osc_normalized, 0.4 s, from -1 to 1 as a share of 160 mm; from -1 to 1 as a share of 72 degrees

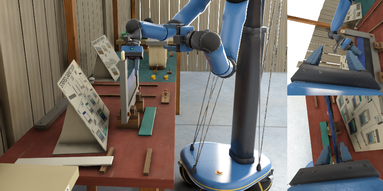R 602 302 208, 14 49 -86, 96 -27 0, 34. L 462 409 379, 49 -87 0, 0 0 -100, 76. Base. Camera 789 1729 555, -16 -94 -30, -99 17 -1

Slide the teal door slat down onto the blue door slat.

[0.040, -0.082, 0.257, -0.010, -0.010, 0.010, 0.28, 0.022, -0.013, -0.042, 0.034, -0.023, 0.007, -0.63, 0.000, 0.000, 0.000]
